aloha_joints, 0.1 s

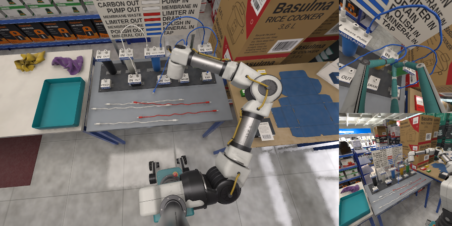R joints 127 34 -111 94 -128 73 -20, 808 -194 1060, 83 -29 -49, -19 -95 23, 7, tips 0 -9 197, -8 5 193, -12 2 198. Torso joints 239. Base. Camera 159 -15 1736, 35 -5 -93, -16 -99 0
[2.218, 0.596, -1.930, 1.636, -2.234, 1.282, -0.341, 0.04, 0.000, -0.009, 0.197, -0.008, 0.005, 0.193, -0.012, 0.002, 0.198, 0.239, 0.000, 0.000, 0.000]

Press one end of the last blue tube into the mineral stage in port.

[2.144, 0.558, -1.932, 1.468, -2.353, 1.113, -0.217, 0.33, 0.000, 0.026, 0.180, -0.034, -0.020, 0.172, 0.034, -0.019, 0.171, 0.236, 0.000, 0.000, 0.000]
